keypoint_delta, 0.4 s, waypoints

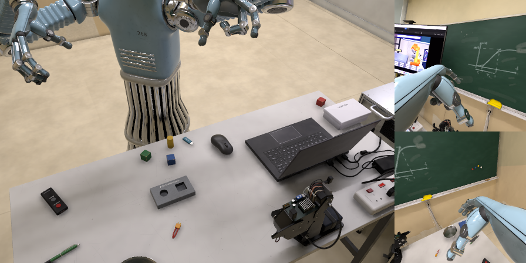R -358 422 730, 73 68 -8, -17 7 -98, 108, tips 16 23 126, 25 155 127, 7 155 127, -11 156 122, -28 156 103. L 68 336 682, -13 55 -82, -87 33 36, 67, tips 16 -26 127, 16 -150 127, 7 -69 82, -9 -63 72, -21 -61 63. Camera 940, 0 68 74, 100 0 0

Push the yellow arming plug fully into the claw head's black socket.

R501500500 L510564467494511529436533523t500483501i500520500m500500500r500500499l501500500
